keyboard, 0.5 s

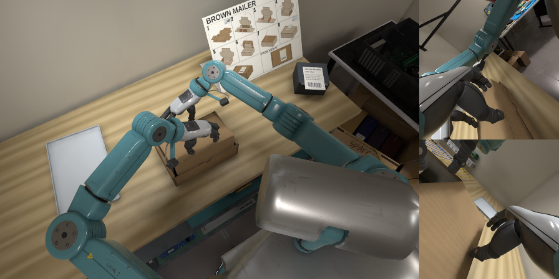R -119 802 519, -22 97 -11, -85 -25 -46, 64, tips 23 7 125, 21 86 126, 4 86 126. L -30 737 401, 10 99 6, -84 12 -52, 63, tips 15 -8 125, 21 -86 125, 4 -86 125. Base. Camera 913, -1 87 49, 100 1 0

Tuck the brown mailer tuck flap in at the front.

R> d2 r33 w1 z4 thumb -9 0 -1 L> a9 f46 w16 k1 j1
